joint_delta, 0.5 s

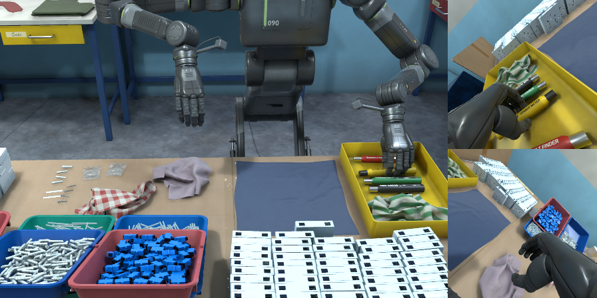R joints 90 76 -96 127 -123 59 -129, 423 -282 194, 0 0 -100, 99 16 0, 40, tips 15 20 125, 21 74 125, 4 75 125, -12 75 122, -27 77 109. L joints 13 46 -31 113 17 -62 44, 449 263 23, 9 0 -100, -100 0 -9, 19, tips 16 -30 124, 21 -65 125, 4 -65 124, -13 -63 122, -28 -62 109. Torso joints 295. Base. Camera 1562 -225 808, -85 1 -53, 2 100 -1

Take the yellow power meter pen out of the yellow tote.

R500500500500500500500501t500500500i500500500m500500501r500499500l500500500 L513508507521520471498485t501483495i499509498m500503499r500502499l500500500 B500500500
